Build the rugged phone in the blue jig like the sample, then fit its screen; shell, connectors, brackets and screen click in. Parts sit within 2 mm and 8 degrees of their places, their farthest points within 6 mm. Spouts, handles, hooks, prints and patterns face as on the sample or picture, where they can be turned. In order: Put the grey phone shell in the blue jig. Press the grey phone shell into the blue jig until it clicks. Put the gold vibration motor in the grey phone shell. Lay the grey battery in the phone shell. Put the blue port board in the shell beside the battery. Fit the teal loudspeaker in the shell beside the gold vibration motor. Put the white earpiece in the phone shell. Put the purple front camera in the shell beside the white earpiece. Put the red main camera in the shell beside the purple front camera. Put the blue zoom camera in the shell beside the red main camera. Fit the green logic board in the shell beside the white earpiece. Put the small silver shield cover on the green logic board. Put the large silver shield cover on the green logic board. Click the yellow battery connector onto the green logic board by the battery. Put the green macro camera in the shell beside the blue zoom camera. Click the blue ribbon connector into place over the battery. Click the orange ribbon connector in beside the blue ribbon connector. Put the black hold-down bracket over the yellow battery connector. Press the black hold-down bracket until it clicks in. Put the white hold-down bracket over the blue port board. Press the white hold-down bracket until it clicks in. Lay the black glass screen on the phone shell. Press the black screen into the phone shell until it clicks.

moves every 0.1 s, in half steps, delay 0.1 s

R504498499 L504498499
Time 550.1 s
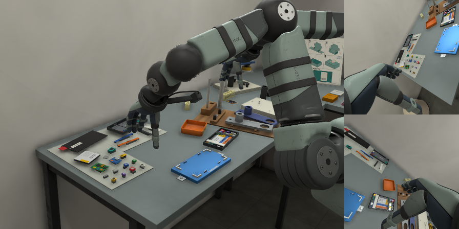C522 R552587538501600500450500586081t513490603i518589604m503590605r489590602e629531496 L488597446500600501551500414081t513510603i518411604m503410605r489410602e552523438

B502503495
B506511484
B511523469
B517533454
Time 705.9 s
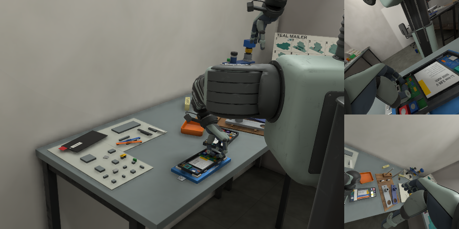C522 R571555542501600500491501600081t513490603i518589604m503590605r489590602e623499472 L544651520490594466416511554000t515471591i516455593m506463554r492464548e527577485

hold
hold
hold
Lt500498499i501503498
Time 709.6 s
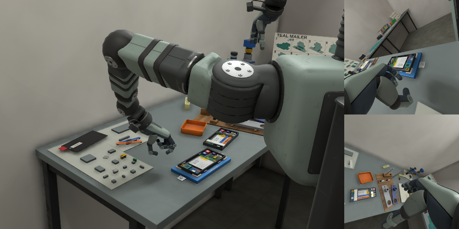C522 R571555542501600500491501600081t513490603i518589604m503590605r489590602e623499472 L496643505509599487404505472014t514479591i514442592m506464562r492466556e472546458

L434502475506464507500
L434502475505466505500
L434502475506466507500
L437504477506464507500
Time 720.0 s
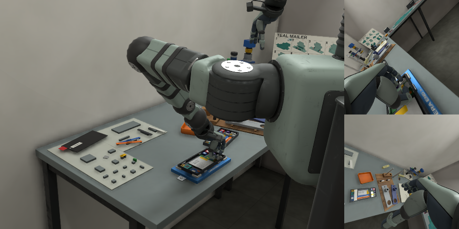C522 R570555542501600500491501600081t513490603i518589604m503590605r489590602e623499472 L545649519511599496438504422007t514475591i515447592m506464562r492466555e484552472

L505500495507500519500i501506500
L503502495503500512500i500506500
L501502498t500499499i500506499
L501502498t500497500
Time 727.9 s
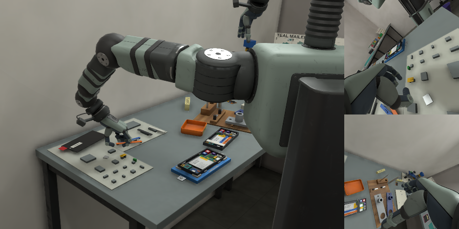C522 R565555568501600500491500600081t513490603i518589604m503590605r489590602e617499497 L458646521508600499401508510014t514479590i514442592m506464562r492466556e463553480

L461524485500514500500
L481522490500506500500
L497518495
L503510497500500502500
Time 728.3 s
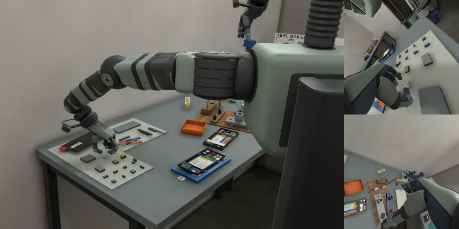C522 R564555568501600500491501600081t513490603i518589604m503590605r489590602e617499497 L450652518508600498402509519014t514479590i514442592m506464563r492466556e465567482

hold
hold
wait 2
L505496497
L507494496
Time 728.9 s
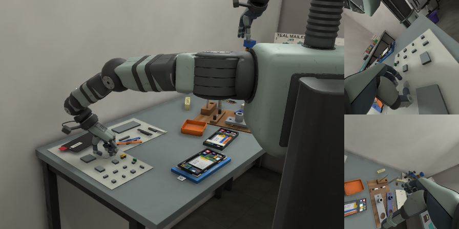C522 R565555568501600500491501600081t513490603i518589604m503590605r489590602e617499497 L450653518508600498402508520014t514479590i514442592m506464563r492466556e466569482

hold
hold
hold
L501504498498500500500t500499500i500502500
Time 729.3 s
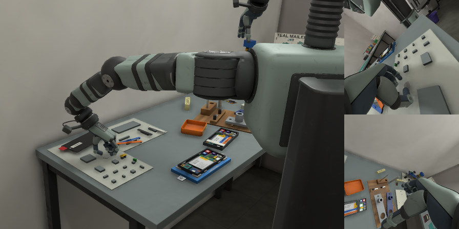C522 R565555568501600500491501600081t513490603i518589604m503590605r489590602e617499497 L450653518508600498402508519014t514479590i514442592m506464563r492466556e466568482

L501512498t500495500i501505500
L503508497
Li501505500
Li500505500
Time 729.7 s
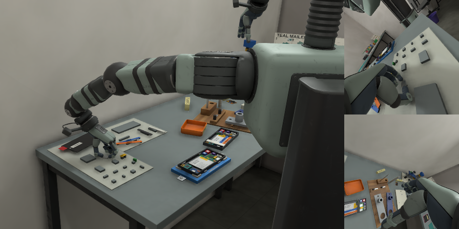C522 R565555568501600500491501600081t513490603i518589604m503590605r489590602e617499497 L450655519508600497402508519008t514475590i515446592m506464562r492466556e467572482

Lt500499500i500505500
Lt500498500i500505500
Lt500501500i500501499
Lt500499499i500503498m500500498r500500499
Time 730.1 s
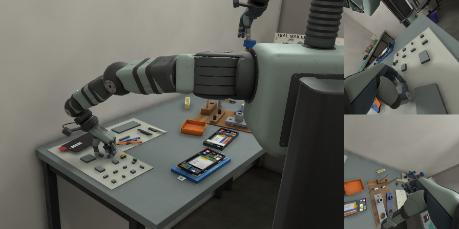C522 R565555568501600500491500600081t513490603i518589604m503590605r489590602e617499497 L450655518508600497402508519005t514474591i515450593m506464562r492466556e467572482

Lm500500497r500500497
Lt501497499i501503499
Li501504499m500500497r500500497
L505494497m500500497
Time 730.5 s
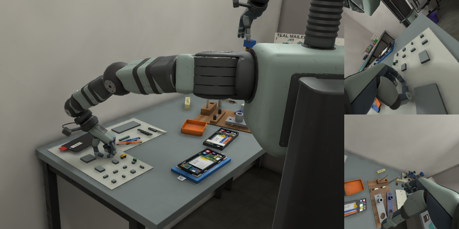C522 R565555568501600500491501600081t513490603i518589604m503590605r489590602e617499497 L450655519508600497402508519005t515475590i515450592m506464560r492466553e467572482

L505480497r500499498
L508466498500502500500t500496498m500500498
L531458499500506500500
L560458500500508502500
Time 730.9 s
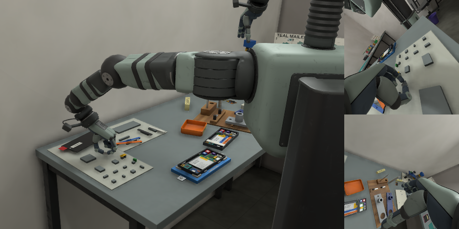C522 R564555568501600500491501600081t513490603i518589604m503590605r489590602e617499497 L451650519508600497402508521005t515475591i516451592m506464557r492466551e466567482

L583466502500512502500
L597476503498516500500
L604484503498516500500
L604490503500516500500e529458526
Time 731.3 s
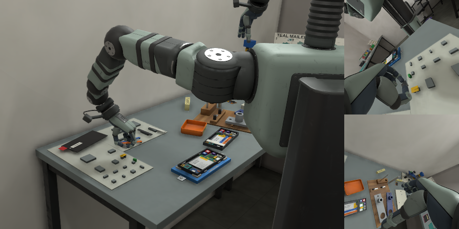C522 R565555568501600500491501600081t513490603i518589604m503590605r489590602e618499497 L469644519506600496405507530005t515475590i516451592m506464556r492465550e468548486

L604492503500516500500
L602492504500516500500
L604494503500516500500
L604498503500514500500
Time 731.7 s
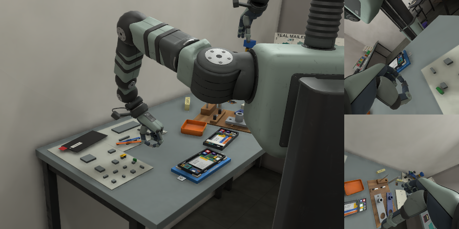C522 R564555568501600500491501600081t513490603i518589604m503590605r489590602e617499497 L492643520505600496409506541005t515475590i516451592m506464556r492465550e475539493

L604500503500514500500
L604500503500516500500
L604502503500516502500
L602504504500516502500
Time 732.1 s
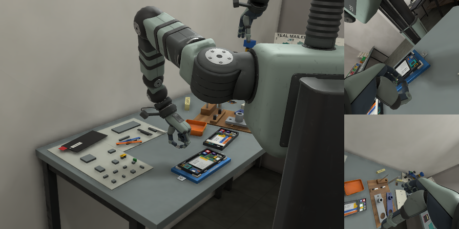C522 R565555568501600500491501600081t513490603i518589604m503590605r489590602e617499497 L514643521504600495415506552005t515475590i516451592m506464556r492465550e485536500

L597504503500514500500
L589506503502514500500
L575510502502512500500e538520521
L558512502500508500500
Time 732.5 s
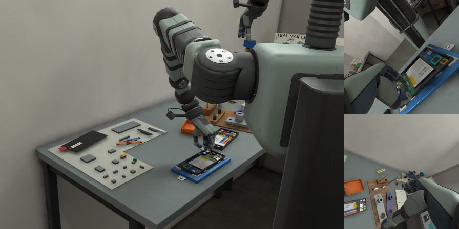C522 R565555568501600500491501600081t513490603i518589604m503590605r489590602e617499497 L535645522503600495421505561005t515475590i516451592m506464556r492465550e498537507

L531516501
L510516500
L501510498
hold
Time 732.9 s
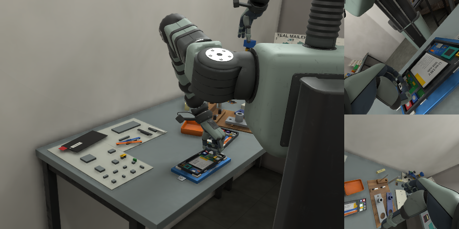C522 R565555568501600500491501600081t513490603i518589604m503590605r489590602e617499497 L540648522502600495423505563005t515475590i516451592m506464556r492465550e502542509

hold
hold
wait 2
L500500500
L498500500
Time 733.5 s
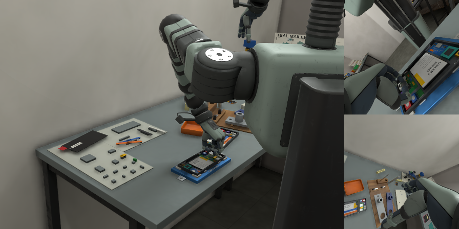C522 R565555568501600500491501600081t513490603i518589604m503590605r489590602e617499497 L540648522503600495423505563005t515475590i516451592m506464556r492465550e502542510

hold
hold
hold
L501500498496502499500
L504502499489504499500
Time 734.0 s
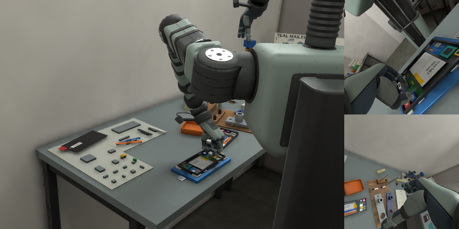C522 R565555568501600500491501600081t513490603i518589604m503590605r489590602e617499497 L540649522503600495423505563005t515475590i516451592m506464556r492465550e502542510

L504504499
L502506500
L501506498
L501504498
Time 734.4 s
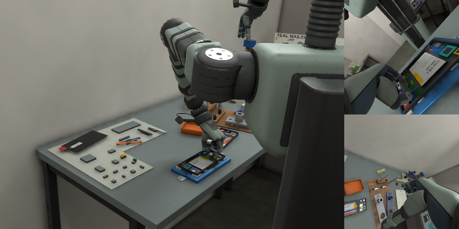C522 R565555568501600500491501600081t513490603i518589604m503590605r489590602e617499497 L540650522503599490424509564005t515475590i516451592m506464556r492465550e503545510

L501502498
hold
Lt500497499i500504497m500499499r500499499
hold
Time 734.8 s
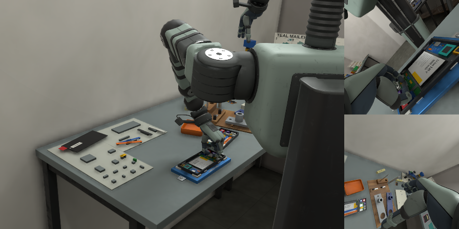C522 R565555568501600500491500600081t513490603i518589604m503590605r489590602e617499497 L540651522503599490424509564005t515475590i516451592m506464556r492465550e503546510

hold
Lt500498499i500502499
Lt500500499i500500501m500501501r500501501
Li500499501
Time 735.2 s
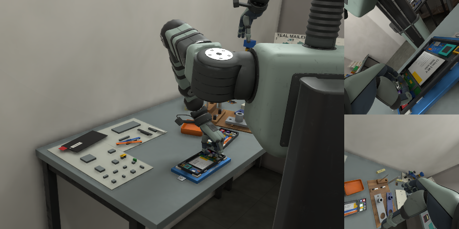C522 R565555568501600500491501600081t513490603i518589604m503590605r489590602e617499497 L540651522503599490424509564006t515475591i515451592m506463555r492464550e503546510

Lt500501500i500499500
Lt500502501i500498500
L501500498t499503500i499495499m500500503r500500502
Lt500501500m500500504r500501503
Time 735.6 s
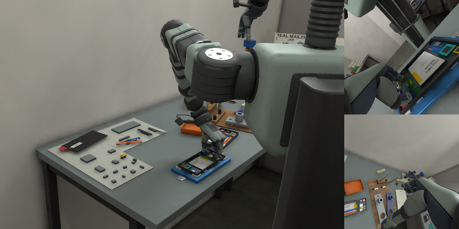C522 R565555568501600500491501600081t513490603i518589604m503590605r489590602e617499497 L540651522503599490424509564007t515476591i515450592m506464556r492465551e503546510

Lm500500504r500501503
L500498498r500500502
L500496498
L501492498
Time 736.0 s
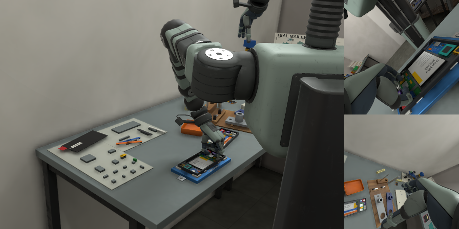C522 R565555568501600500491500600081t513490603i518589604m503590605r489590602e617499497 L540651522503599490424509564010t515477591i515445591m506464561r492466554e503546510

L501490498t500499500m500500501
L501490498r500500501
hold
hold
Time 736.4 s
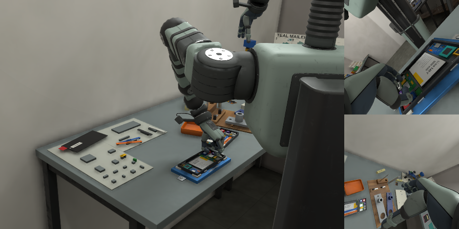C522 R565555568501600500491501600081t513490603i518589604m503590605r489590602e617499497 L540649522503599490424509564009t515476591i514445591m506464561r492466554e503544510

Lm500499501
hold
L502500500502500501500t500497500i501503500
L500500500510500506500t500496500i501505500
L500500500514500507500t500496500
L500500500516500508500i500505500
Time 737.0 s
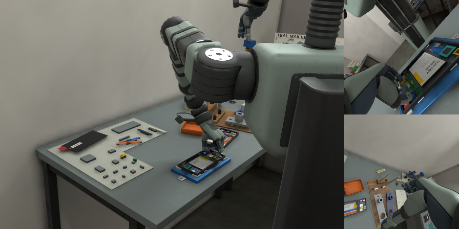C522 R565555568501600500491501600081t513490603i518589604m503590605r489590602e617499497 L540649523501600493424506564006t515474591i515448592m506463562r492466555e503543510

L500500500512500507500i500505500
L500500500t499499500i500505500
L500502498t500497500i501505500
L501504498t500496500i501504500
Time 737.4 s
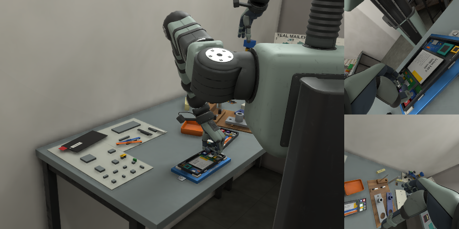C522 R565555568501600500491500600081t513490603i518589604m503590605r489590602e617499497 L539650523497600501424497564000t515471591i516454592m506463562r492466555e505540510

Lt500496500
L501502498t500496500
L501502498t500495500
L501504498t500499499i500502499
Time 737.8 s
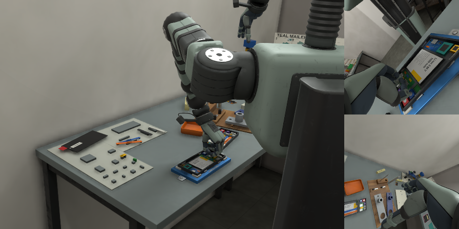C522 R565555568501600500491501600081t513490603i518589604m503590605r489590602e617499497 L539651523497600501424497564000t515467591i516457592m506463562r492466555e505541510

L500508500t500498498i500504498m500500498r500500499
L498512500m500500497r500500498
L498516500t501495497i501505497
L496520501t501492496i501507496m500500497r500500498
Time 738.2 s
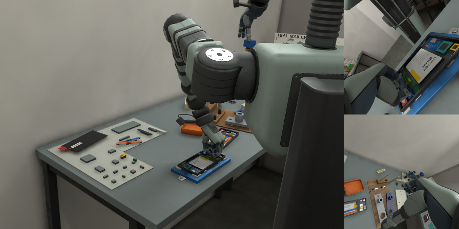C522 R565555567501600500491500600081t513490603i518589604m503590605r489590602e617499497 L539652523498600501424497565000t514467590i516458591m506463561r492466554e505542510

L496522501r500500498
Li501507497m500500497r500500498
Lr500500498
Lm500500497r500500498
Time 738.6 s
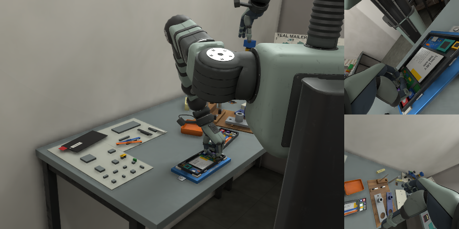C522 R565555567501600500491500600081t513490603i518589604m503590605r489590602e617499498 L540652523498600501424498565000t515466589i517459590m506463558r492466552e505543511

Lr500500498
Lm500500498r500500498
Lm500500498r500499498
Lm500499498
hold
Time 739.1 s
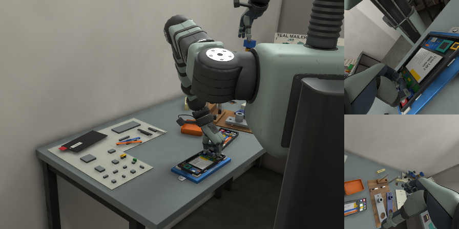C522 R565555567501600500491500600081t513490603i518589604m503590605r489590602e617499498 L540652523498600501424498565000t514467589i516458589m506463554r492465548e505543511

L496512499t501494498i501504498m500500501r500500501
L498502499t501501500i500497501r500501504
L497494497t500506501i498491502m499501506r500501507
L499486494t500507501i498490502r500501505
L501486496i498491501m500500505r500500504
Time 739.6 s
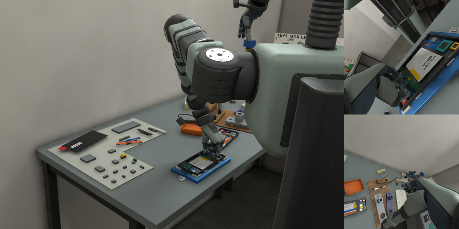C522 R565555568501600499491501600081t513490603i518589604m503590605r489590602e617499498 L539652524497600501424497564000t515468589i516455590m506463555r492466552e505542510

L503492495i499496500m500500504
Li500499500m500501503
Lm500500502
hold
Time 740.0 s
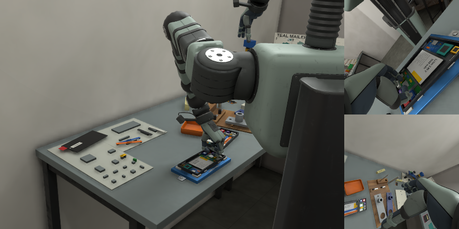C522 R565555567501600500491500600081t513490603i518589604m503590605r489590602e617499497 L539650523497600501424497564005t515473590i515447592m505464561r492466556e505540510

hold
L495486497t500503500i499497500
L483472496t500504500
L456472497498500500500
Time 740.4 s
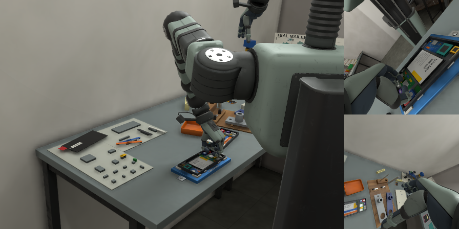C522 R565555568501600499491501600081t513490603i518589604m503590605r489590602e617499497 L539649523497600501424497564007t514474590i515446592m505463562r492466556e505539510

L426480494496498501500
L406486494495498503500
L400490494495498503500
L397492493495498503500
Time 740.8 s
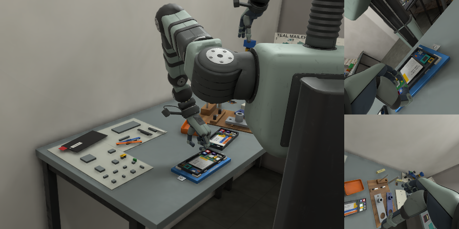C522 R565555568501600500491500600081t513490603i518589604m503590605r489590602e617499497 L524644522496600499423498564011t514477590i514444592m505463562r492466556e498534506

L397494493495498503500
L399498492495498503500
L399500492495498503500
L397502493495496505500
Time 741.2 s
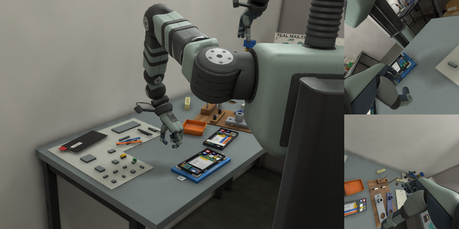C522 R565555568501600500491501600081t513490603i518589604m503590605r489590602e617499497 L500643521494600494422499562011t514477590i514444592m505463562r492466556e491535503

L397506493495496505500
L403508493495498503500
L410512494495498503500
L428518493
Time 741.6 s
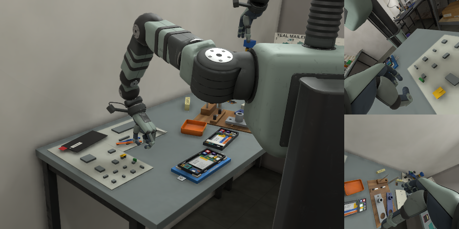C522 R564555568501600500491500600081t513490603i518589604m503590605r489590602e617499497 L477645520492599490420500561011t514477590i514444592m505463562r492466556e484542501

L449524494499500502500
L476524496499500502500
L495520497
L504510499
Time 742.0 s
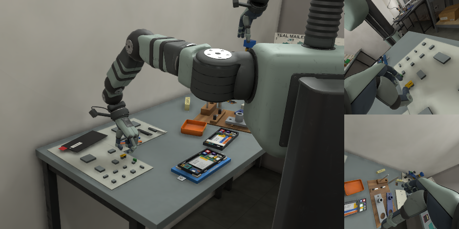C522 R564555568501600500491500600081t513490603i518589604m503590605r489590602e617499497 L465650519491599488420500560011t514477590i514444592m505463562r492466556e480553499

hold
hold
hold
hold
hold
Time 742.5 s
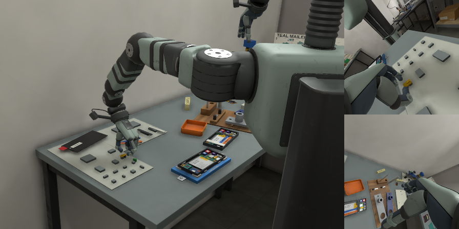C522 R565555568501600500491500600081t513490603i518589604m503590605r489590602e617499497 L465651520491599488420500560011t514477590i514444592m505463562r492466556e480554499

hold
L503496497
hold
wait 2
L503504497t500497500i500504500
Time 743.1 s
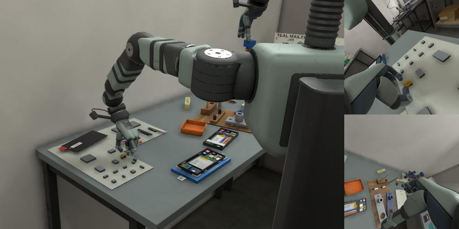C522 R565555568501600500491501600081t513490603i518589604m503590605r489590602e617499497 L465651520490599488420500560011t514477590i514444592m505463562r492466556e480554499

L503508497498500500500t500495500i501505500
L501506498i501505500
Li501505500
Li500505500
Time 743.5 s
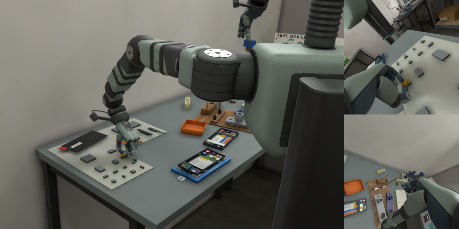C522 R565555568501600500491501600081t513490603i518589604m503590605r489590602e617499497 L465653520490599487420500560004t514473590i515449592m505463562r492466556e480556499

Lt500499500i500505500
Lt500498500i500501500
Lt500500499i500502498r500500499
Lt501499499i501503498m500500497r500500497
